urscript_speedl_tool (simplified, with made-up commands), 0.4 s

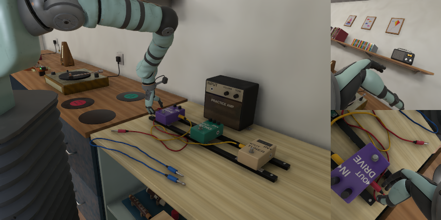R -29 431 1040, 53 71 47, -52 71 -47, 22, tips 13 22 104, 18 56 105, 4 57 105. L -578 58 1099, 98 14 14, 7 41 -91, 81, tips 13 10 103, 18 -89 104, 3 -89 105. Camera 1234, 0 39 92, 100 0 0

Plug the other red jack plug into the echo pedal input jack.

right: speedl(in_tool([0.003, -0.003, -0.132, -0.33, 0.02, 0.25]), a=5)
right: rq_move(186)
right: set_thumb([0.000, 0.000, 0.000])
right: set_index([0.000, 0.000, 0.000])
right: set_middle([0.000, 0.000, 0.000])
left: speedl(in_tool([0.000, 0.000, 0.000, 0.00, 0.00, 0.00]), a=5)
left: rq_move(0)
left: set_thumb([0.000, 0.000, 0.000])
left: set_index([0.000, 0.000, 0.000])
left: set_middle([0.000, 0.000, 0.000])
